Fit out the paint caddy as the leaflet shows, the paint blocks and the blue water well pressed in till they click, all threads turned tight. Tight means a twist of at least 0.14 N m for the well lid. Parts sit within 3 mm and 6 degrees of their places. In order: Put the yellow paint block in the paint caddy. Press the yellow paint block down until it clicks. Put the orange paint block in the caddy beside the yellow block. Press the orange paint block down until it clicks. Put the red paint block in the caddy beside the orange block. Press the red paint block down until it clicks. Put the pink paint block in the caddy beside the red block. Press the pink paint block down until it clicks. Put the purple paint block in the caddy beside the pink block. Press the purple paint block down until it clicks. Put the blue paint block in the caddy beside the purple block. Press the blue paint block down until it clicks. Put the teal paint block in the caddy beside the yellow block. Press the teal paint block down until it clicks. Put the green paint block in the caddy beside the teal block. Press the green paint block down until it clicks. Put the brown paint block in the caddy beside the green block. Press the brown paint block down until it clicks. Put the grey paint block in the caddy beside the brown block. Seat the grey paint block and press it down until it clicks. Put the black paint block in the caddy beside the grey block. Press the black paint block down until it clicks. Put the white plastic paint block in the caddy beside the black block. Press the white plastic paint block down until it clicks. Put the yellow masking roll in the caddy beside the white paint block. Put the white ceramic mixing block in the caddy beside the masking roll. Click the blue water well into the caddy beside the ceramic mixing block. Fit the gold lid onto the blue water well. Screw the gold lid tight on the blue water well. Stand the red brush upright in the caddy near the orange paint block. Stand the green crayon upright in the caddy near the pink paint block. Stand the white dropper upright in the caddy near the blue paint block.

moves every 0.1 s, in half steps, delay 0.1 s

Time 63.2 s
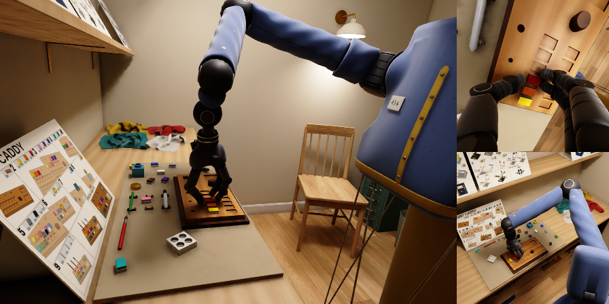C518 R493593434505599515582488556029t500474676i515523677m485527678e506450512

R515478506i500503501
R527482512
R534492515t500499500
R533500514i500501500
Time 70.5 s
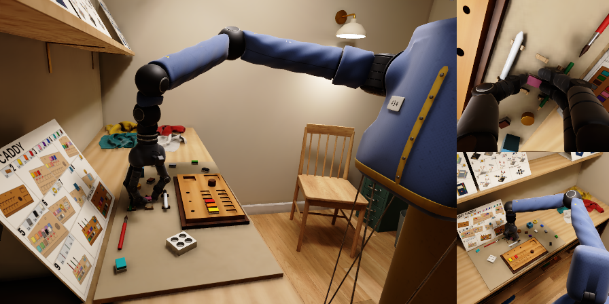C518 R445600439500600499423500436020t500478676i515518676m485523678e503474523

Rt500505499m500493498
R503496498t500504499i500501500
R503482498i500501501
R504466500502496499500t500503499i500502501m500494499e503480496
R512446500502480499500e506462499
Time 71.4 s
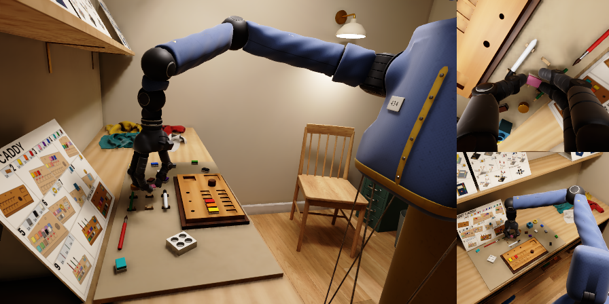C518 R449588440500600500442500419022t500477676i515520677m485523678e506463525

R534490499502436499500t500504499m500494499e507474501
R537494500502434499500t500506498i500499499m500493498
R537494500500436500500i500498499
R537496500499436498500t500505499i500499500
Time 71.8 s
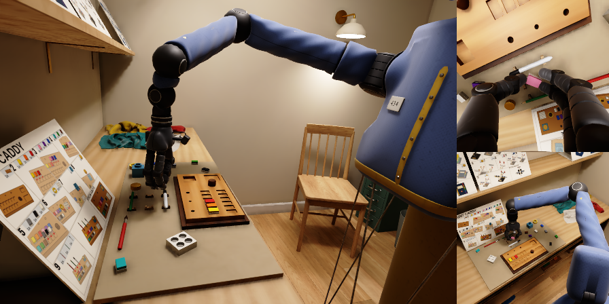C518 R456586440500600500486500401022t500477676i515520677m485523678e508457526

R537498500499436498500e505482502
R534496499500434500500e506478499
R536496498500436500500e505480497
R537498500502436499500t500503499i500501500m500495498e505482497
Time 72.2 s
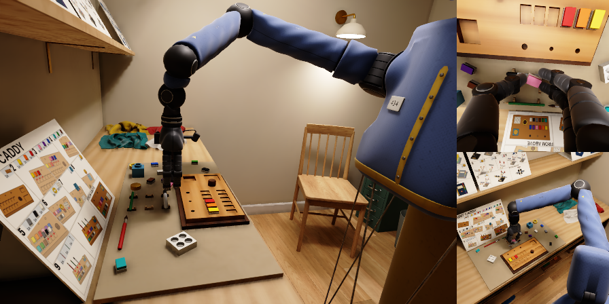C518 R463586440500600500533500406021t500477677i515519677m485523678e509452527

R535496501501436497500t500502499e505482493
R535498501502436495500i500502501m500496499e503482489
R533496498503436494500e498500492
R536498498503436494500t500504499i500500501m500494499e494514497
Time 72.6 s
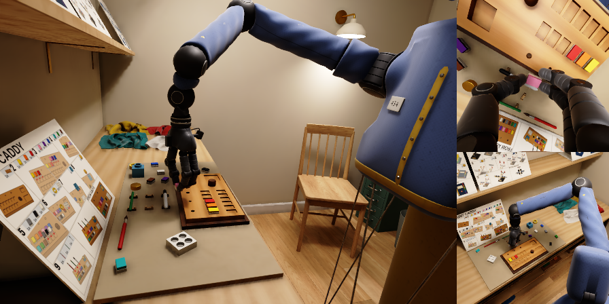C518 R471586441502600501573499431022t500477677i515520677m485523678e511447526

R536500498503436494500i500499500e495508491
R534496499503436494500
R536496498503434494500m500495498
R534496499503436494500t500503500i500501500m500496499e497496483
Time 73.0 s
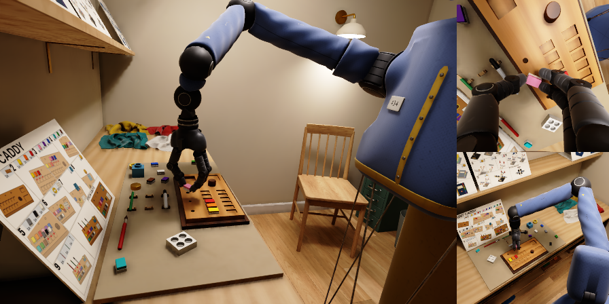C518 R478586441505600505596497473022t500477677i515520678m485523679e510446525

R534498499505436493500t500502500e492512491
R534498499505436493500
R534500499503436494500t500501499i500501500m500497499
R535506497503438494500i500501500
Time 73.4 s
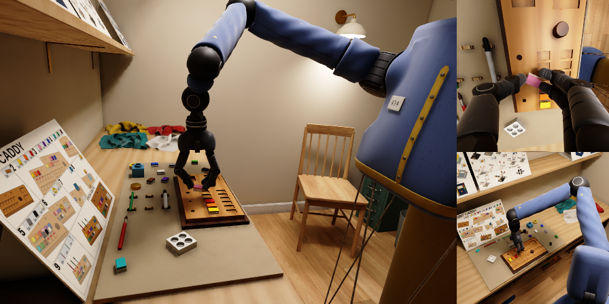C518 R485586441506599511596491526023t500476677i515521678m485523679e510444521

R533514498503444494500
R522520499503462496500
R512524500502480499500t500504499i500499500m500496499e491524496
R506516499500492500500t500505499m500495499e492526502
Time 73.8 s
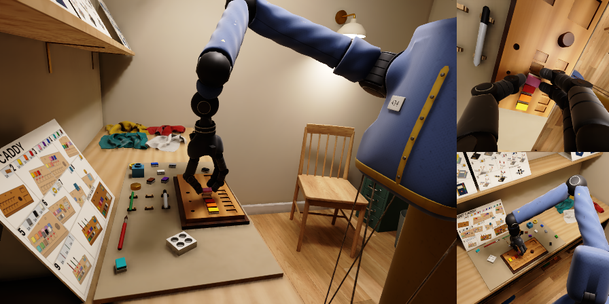C518 R491589441505599514582488556024t500476677i515522678m485523678e510444517

Ri500498499
R501496497500500500500
Rt500502499i500500499m500495499
Ri500501501m500496499
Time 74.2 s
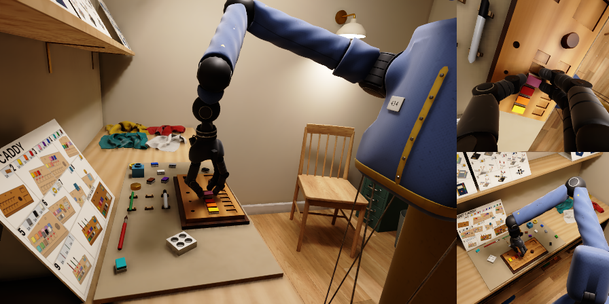C518 R491592441505599514580487559022t500477677i515520677m485523679e509447518

R501500497t500501500i500502501
R502504495
R503506494
R503506494
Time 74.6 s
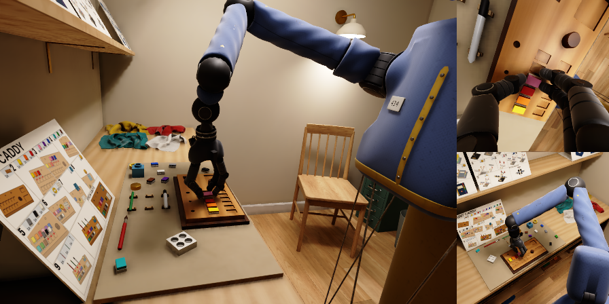C518 R491592441505599515580487559024t500476677i515521678m485523679e508447517

R502504495t500502499m500497499
R500502496
Ri500501500
Rm500497499
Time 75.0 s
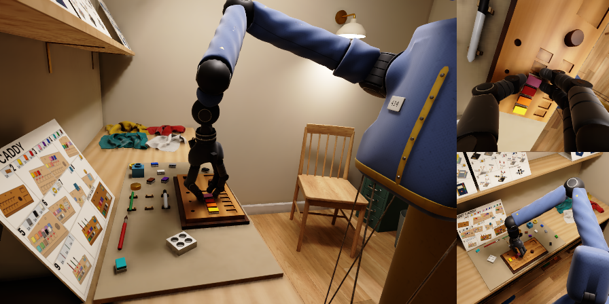C518 R491593440505599515580487559023t500477677i515521678m485524679e508448516

Rt500499500i500501500m500498500
Rm500500499
Rt500497501i500502500m500501500
Rt500495501i500503500m500502500
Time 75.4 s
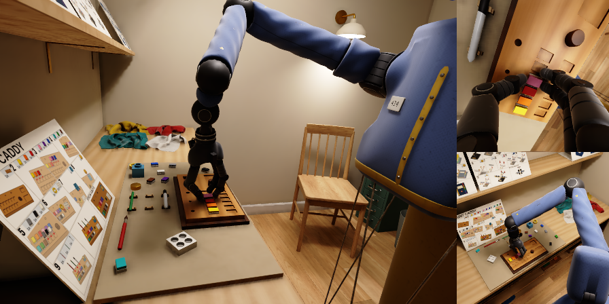C518 R491593440505599515580487559024t500477676i515522678m485526679e508448516

Rm500502500
hold
Rt500495501
R503498498t500495501
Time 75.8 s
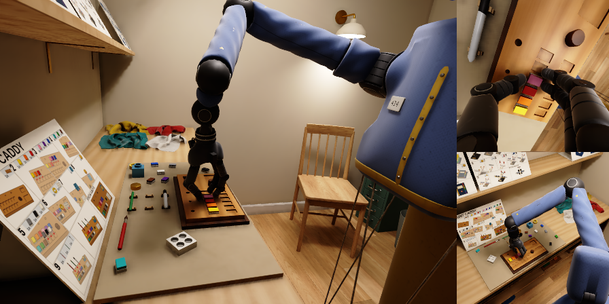C518 R491593440505599514580487559028t500476676i515525678m485528679e508448516

R504488500t500495501
R507478501t500494501i500501500m500501500
R516476507t500498500
R526480513t500500499i500501500m500500499
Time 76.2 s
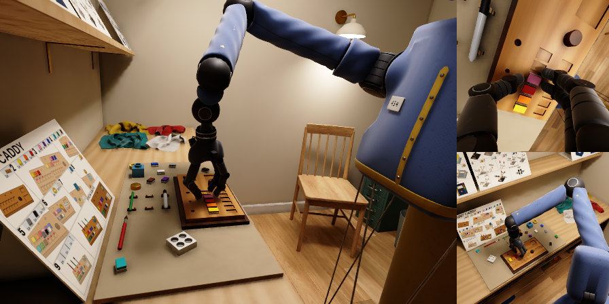C518 R492591440505599514580487559035t500470677i515526678m485528679e509446518

R532490516t500502499i500501500m500499499
R534500515
R522510511t500501500m500499500
R509514504
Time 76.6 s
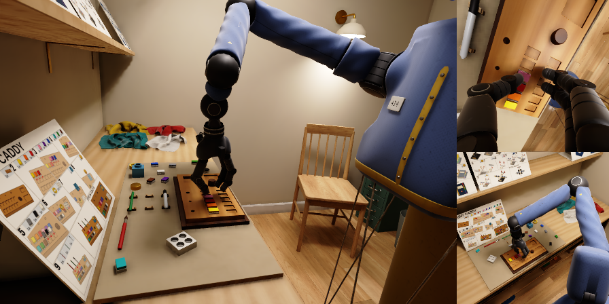C518 R498590444505599514580488559033t500471676i515527678m485528678e510446522

R502518499
R502522499
hold
R506518503t500497502
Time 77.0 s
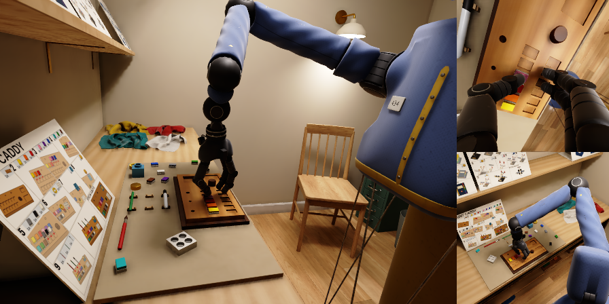C518 R497591444504599514580489559030t500474675i515527678m485527678e509447522

Rt500496503
Rt500495504
R506514503
R506502503t500494504e497500486
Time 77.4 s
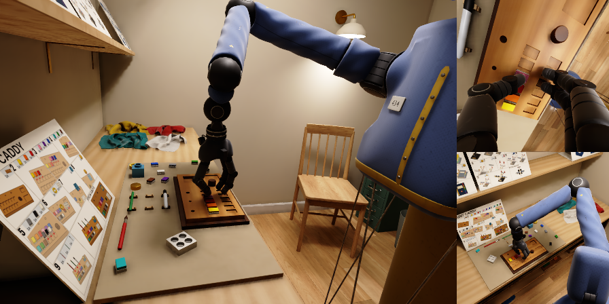C518 R497591444503599513580490559030t500475675i515527678m485527678e510447523

R506490503t500493504e500490488
R504478503
R496470505503496498500t500492501i500503500m500503500
R469472522497480499500t500496498i500505500m500505500
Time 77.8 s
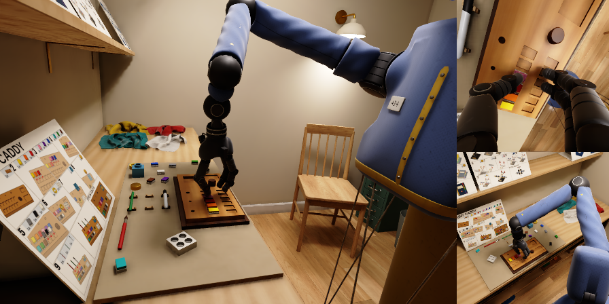C518 R498589444504599514580488559036t500469679i515527678m485527678e510445522

R439482546489464501500t500499498e518512577
R419492564485456502500t500501498e520536606
R411498570485450502500
R407498571485446502500
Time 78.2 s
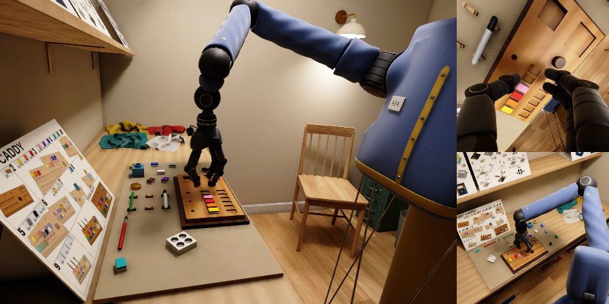C518 R484586455502600507561494579043t500466677i515531678m485532678e515447540

R406496569488444502500
R401494569492444502500e514536554
R402496571499444503500e502560545
R410506569501448502500e496552525
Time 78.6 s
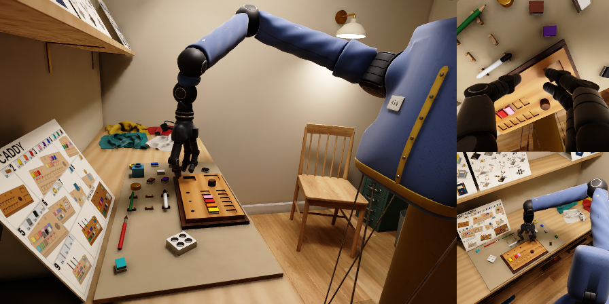C518 R465586468500600499529500596043t500466677i515532678m485532678e519450550

R419512559501452502500e493534508
R449520536501468502500e491540505
R478524514502486503500e491542505
R497520502
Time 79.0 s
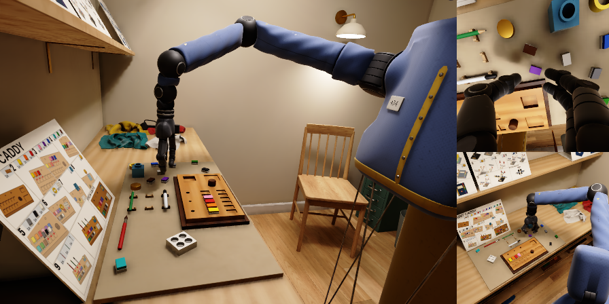C518 R448590481501600499496501600043t500466677i515532678m485532678e517461554

R501504497501500502500
hold
hold
R502506499500498500500
